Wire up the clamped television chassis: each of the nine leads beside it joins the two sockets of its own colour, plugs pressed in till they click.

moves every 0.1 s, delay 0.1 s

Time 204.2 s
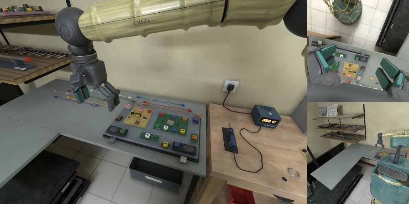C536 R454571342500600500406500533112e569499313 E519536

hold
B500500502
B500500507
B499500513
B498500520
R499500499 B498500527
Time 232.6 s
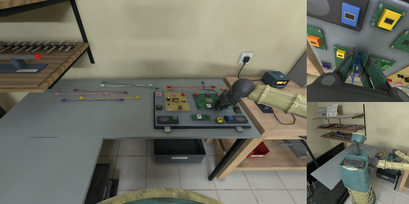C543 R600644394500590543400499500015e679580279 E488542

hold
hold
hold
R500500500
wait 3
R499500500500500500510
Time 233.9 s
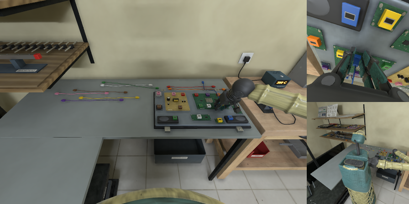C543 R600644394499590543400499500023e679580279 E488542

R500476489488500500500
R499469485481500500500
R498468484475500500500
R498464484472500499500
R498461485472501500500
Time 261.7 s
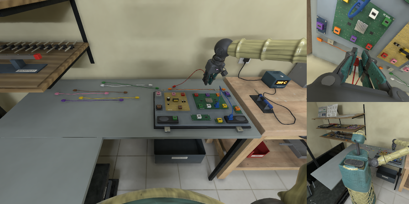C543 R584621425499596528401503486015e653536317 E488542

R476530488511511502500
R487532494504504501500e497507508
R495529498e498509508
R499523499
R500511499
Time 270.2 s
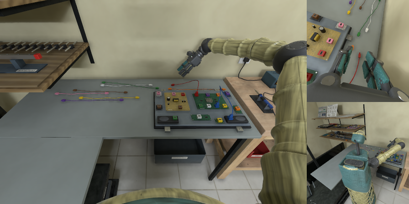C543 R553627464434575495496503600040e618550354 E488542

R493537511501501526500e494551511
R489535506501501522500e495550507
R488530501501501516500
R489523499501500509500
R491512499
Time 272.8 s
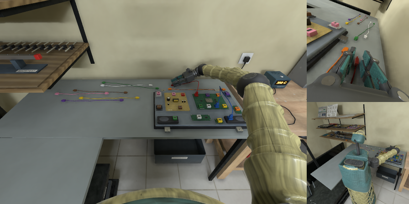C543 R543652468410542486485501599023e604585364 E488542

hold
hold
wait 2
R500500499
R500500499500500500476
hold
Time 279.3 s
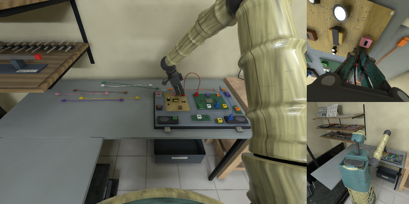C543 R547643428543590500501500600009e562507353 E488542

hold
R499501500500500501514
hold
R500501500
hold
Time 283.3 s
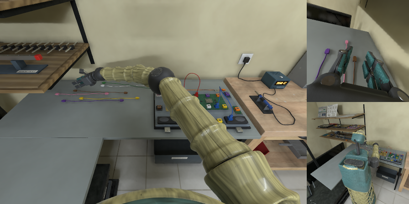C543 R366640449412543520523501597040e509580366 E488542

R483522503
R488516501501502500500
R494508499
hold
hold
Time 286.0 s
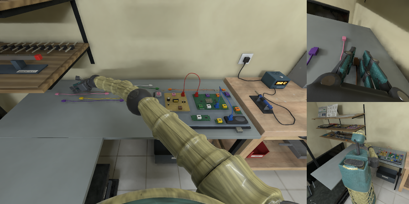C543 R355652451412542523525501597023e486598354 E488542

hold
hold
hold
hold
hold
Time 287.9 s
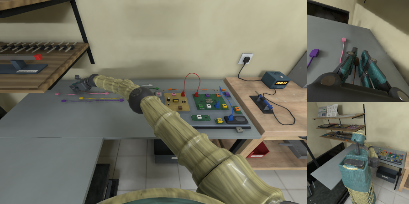C543 R355649451412542523526501597015e489597355 E488542

R512476489e537463522
R521484485e545467524
R526490481
R530492478499499499500
R533492474498499496500
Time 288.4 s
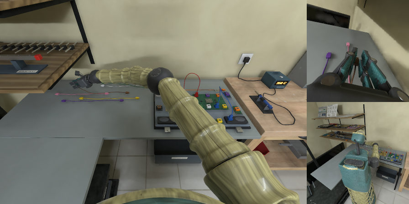C543 R365639443413542524526500597015e508580366 E488542

R538491470497499492500
R544490466496499489500
R547490464496499486500e520422490
R548491463495499484500e510420482
R548493463494499482500e500421474
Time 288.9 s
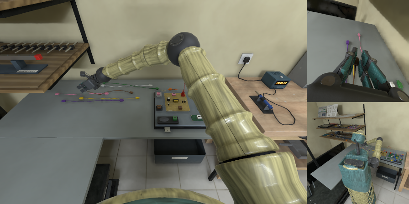C543 R387634426421558521526501597015e527548368 E488542

R549494462494500480500e493422467
R550496461494500479500e486428461
R553497461494499478500
R553499460493499477500e480444458
R554501460493500476500e478451457
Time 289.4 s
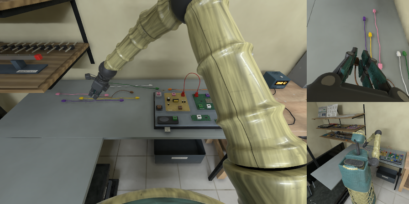C543 R415631405446583513526502597015e525509351 E488542

R556502462493500475500e476459459
R558501466493499475500
R560498475493498476500
R561497484494496477500e488482476
R555496492495489480500
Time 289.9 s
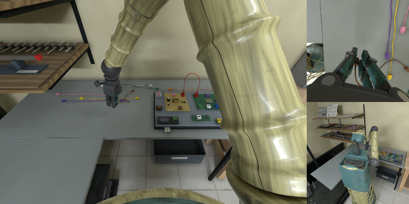C543 R447631387485599501525503597015e516488331 E488542

R544496497497480484500
R534496500499474487500
R529495501500471489500
R527495501501471491500e509496498
R526496502502471492500e510495497
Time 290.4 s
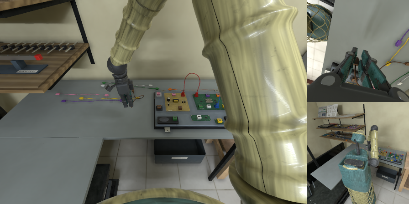C543 R468628386511599499483503599015e518484326 E488542

R526496502502470492500e509493495
R526495502503470493500e509490493
R525495503504471494500e510489491
R527496503504471494500e511489490
R528496503505471495500e513488489
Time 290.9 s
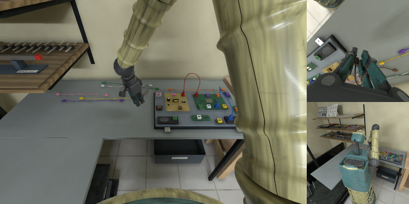C543 R483626387520597513433503574015e524479324 E488542

R529496503505471496500e516487488
R530496504505471496500e517487488
R532496505506471497500e517487487
R534499507506472498500e512488487
R536505508506473498500e500492488
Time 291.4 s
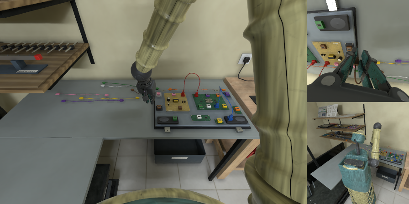C543 R499625390513594533404503528015e533472317 E488542

R530513507506478499500e479499491
R519523505504488499500e455508496
R510526503502495499500e437516497
R503522500500499499500e443517497
R501517498499500499500e492510511
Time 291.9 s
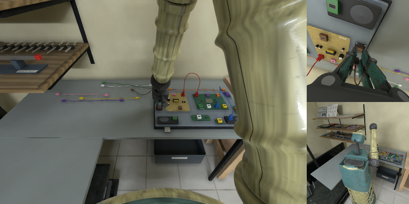C543 R512634393503591541400504500015e519474314 E488542

R501512499e531504522
Re529501515
Re511500505
Re501500500
Re499500499
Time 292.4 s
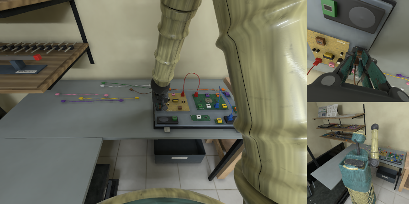C543 R511639392504591541400504501015e522477319 E488542

Re500500500
Re501500501
Re501500500
Re500500500
Re500500500
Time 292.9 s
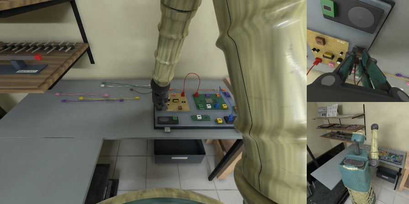C543 R511638393504591541400504501015e522477319 E488542

Re500500500
Re500500500
hold
R499502499
R499504500501500501500
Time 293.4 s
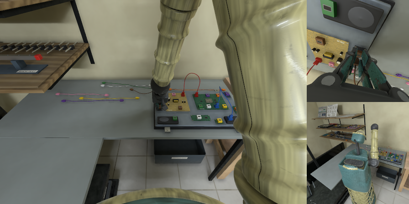C543 R511639393504591541400504501015e522477319 E488542

R500504500
R500505500
R499505500
R498505500
R499505500
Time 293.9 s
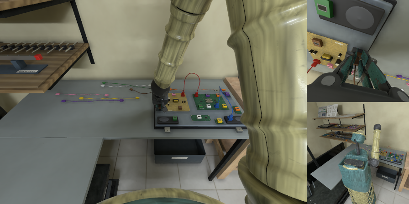C543 R511641393503591542400503501015e531479325 E488542

R500506500
R501507500
R500509500
R501511500499500500500
R501512500e499508508
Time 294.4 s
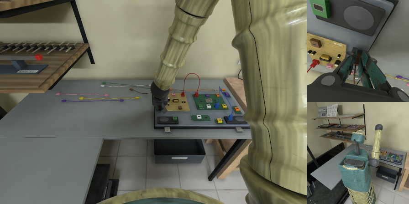C543 R511643393503590543400503501015e535480328 E488542

R501513500
R501514500
R500500501499500500500
R500500500
hold
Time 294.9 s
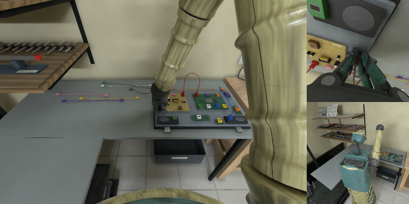C543 R511644392503590543400503501015e538481330 E488542

hold
hold
hold
R500500500498500500500
hold
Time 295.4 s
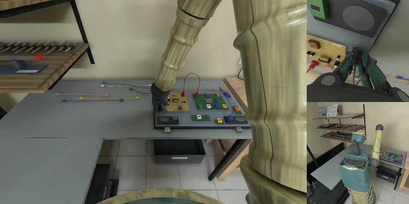C543 R511644393503590543400503501015e537481329 E488542

R500501499500500499500
hold
hold
R500501499499500500510
R500501499499500500508
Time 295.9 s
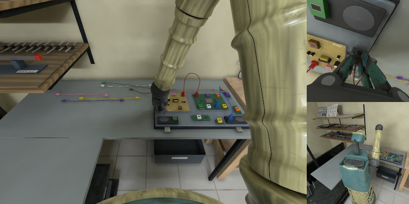C543 R511644393503590543400503501015e535481329 E488542

R500500500
hold
R500499499
R500494496498500500500
R500489494497500500500e467489477
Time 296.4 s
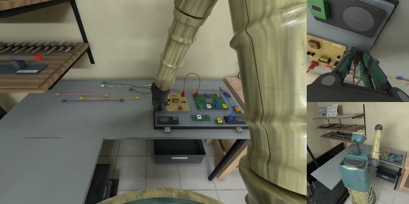C543 R511644392503591541400503501023e534481328 E488542

R498487496498500500500e502491490
R499489497496500500500e550497509
R504492497493501500500e569502516
R504491495492501500500e564505513
R499485492489500500500e562508510
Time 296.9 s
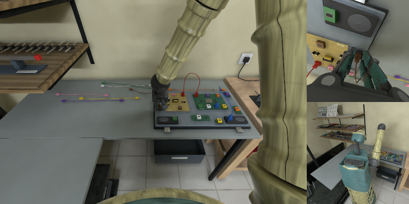C543 R511638389503594533400503501023e544478326 E488542

R497480490484500500500e565513510
R499477488480501500500e569520512
R500471486476501501500
R496467488475497500500
R489471501482487499500
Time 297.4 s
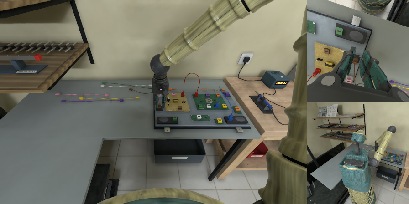C543 R510625383503600499400503500023e579486332 E488542

R483481515489478499500
R484492523492473498500e493526525
R487501525493472497517
R488505525493472497500
R487505523494471496500
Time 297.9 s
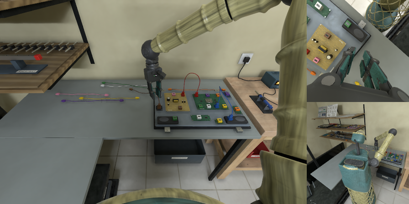C543 R503618392511598481410502457031e582498343 E488542

R487506521495471495500e474520520
R488506520495472495500
R489507519495472495500
R489507518496472494500
R488507517498472493500e471511510
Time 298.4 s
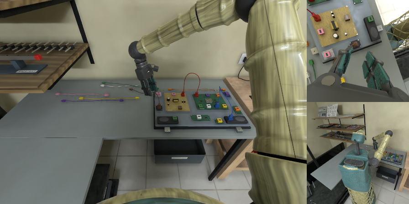C543 R497622404530593481445501416040e567509353 E488542

R487506517498471493500e473510508
R488507517499472493500e473508506
R489508516499472493500e474506503
R488507515500472493500e476503501
R488506514501472493500e478502500
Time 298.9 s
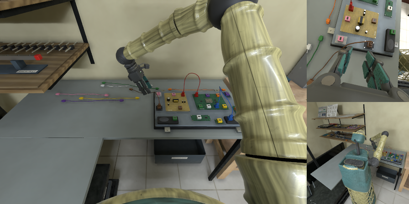C543 R491625413548588499496501400040e552514357 E488542

R488506514502472493500e481500499
R488507514503471493500e483498498
R488507514504471493500e486497497
R488507513504472493500e489496497
R488507512505472494500e492495497
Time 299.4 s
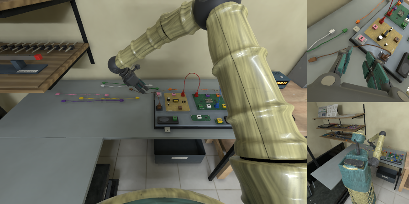C543 R484629421552580529548501413040e542515357 E488542

R489507512505472495500e496494496
R490507511505473496500e498494496
R490506510505475496500e501495497
R492504508505479497500
R494504507505483498500
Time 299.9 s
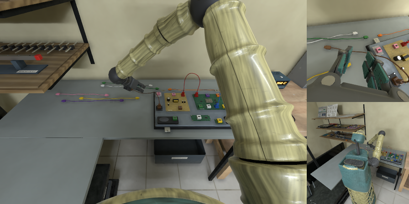C543 R479633428537572558584500446040e539513356 E488542

R495503506504484499500
R495503506503485499500e507499500
R495504507503486499500e509501502
R494505508504484500500e508501502
R493505508505481500500e511501502
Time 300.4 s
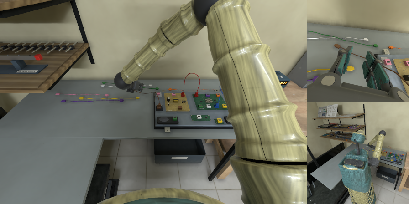C543 R475635432520567572596501473040e541512355 E488542

R493505509506479499500e515504503
R493505512506477500500e521508506
R492506512506476501500e527512508
R493506512506477501500e531516509
R493506511506479501500e531519510
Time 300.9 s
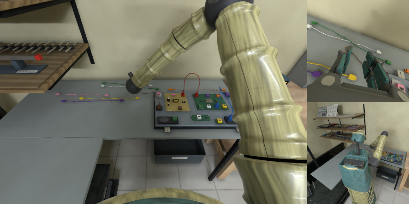C543 R471638438488559580599501514040e550514358 E488542

R495505509505483501500e528518509
R496504508503487502500e525517507
R497503507502489502500e522517506
R496503506502490501500e525521507
R495504504502491501500e541537511
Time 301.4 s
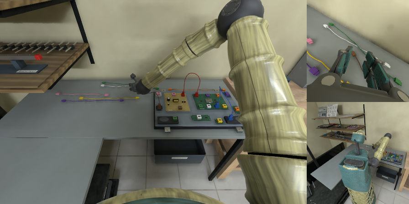C543 R468641442465553577591501541040e563523362 E488542

R496504504502492502500e554553512
R498503506502492502500e557562509
R500502507503492502500e552565505
R499503507503491502500e546563501
R498504508503490502500e536559499
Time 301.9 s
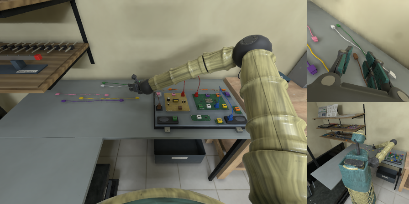C543 R466643445453550573584501554040e587550366 E488542

R497506509503489502500e529555497
R497507508503489503500e522545496
R499504505502493502500e512525497
Re504510499
hold
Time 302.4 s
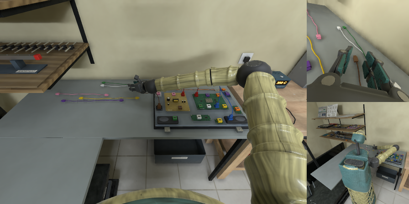C543 R465645448440546566574500567040e600572365 E488542

hold
hold
R496505506501495501500e501513500
R493509510502490502500
R496508507501492502500
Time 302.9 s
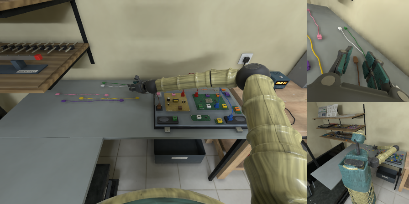C543 R464647450436544563571500571040e601575366 E488542

R499502502e502508500
Re502507499
hold
hold
hold
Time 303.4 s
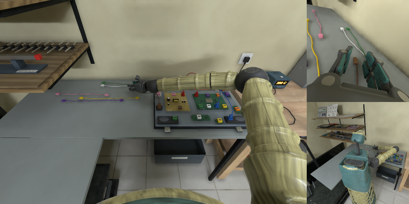C543 R463648451433543560567501574040e601579365 E488542

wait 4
R499499499
hold
R499500500
hold
hold
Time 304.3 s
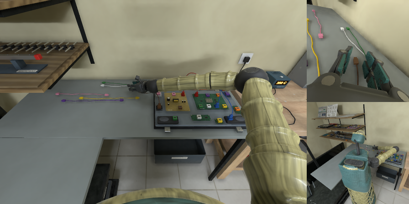C543 R463648451433543560567501574040e601579365 E488542

R500500500500497500500
R499501501501492500500e500498500
R499501503501489499500e498495501
R499502503500488499500
R498501503500487500500
